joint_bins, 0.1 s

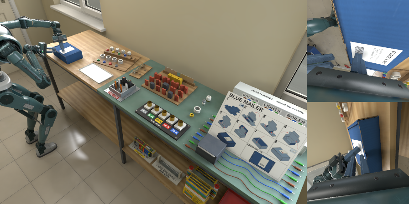R joints 20 16 -65 134 -36 -95 145, 401 -40 935, 93 2 -38, -38 1 -93, 14. L joints 79 18 -82 79 102 -73 138, 474 -43 909, -18 -47 -87, 98 -19 -10, 0. Torso joints 364. Base. Camera -192 -1752 1810, 54 51 -67, 69 -72 1

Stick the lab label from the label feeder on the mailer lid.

128 128 128 128 128 128 128 32 127 129 128 132 127 129 131 0 128 128 128 128
